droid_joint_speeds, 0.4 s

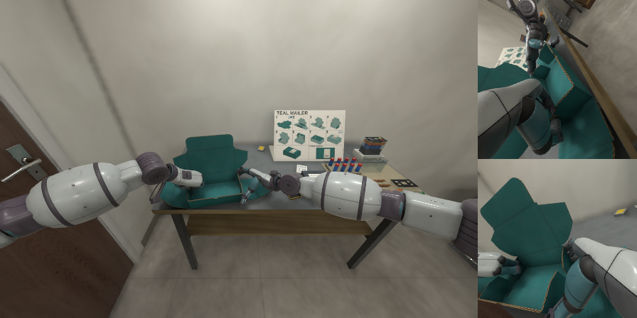R joints 98 46 -91 97 100 -11 40, 770 8 33, -16 83 -53, 98 19 1, 119, tips 21 -36 137, 30 151 137, 6 152 137. L joints 90 57 -70 110 59 -48 -31, 773 216 36, 50 23 -84, -29 95 9, 0, tips 24 -46 132, 28 -65 135, 9 -56 79. Torso joints 391. Base. Head 0 34. Camera 238 -1 559, 83 0 -56, 0 -100 0

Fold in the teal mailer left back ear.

[0.00, -0.01, 0.01, -0.01, 0.01, -0.01, -0.01, 0.00, 0.000, 0.018, 0.009, 0.001, -0.016, 0.010, 0.000, -0.007, 0.007, 0.00, 0.00, 0.00, 0.00, 0.00, 0.00, 0.00, 1.00, 0.000, 0.000, 0.000, 0.000, 0.000, 0.000, 0.000, 0.000, 0.000, 0.000, 0.000, 0.000, 0.000, 0.00, 0.00]
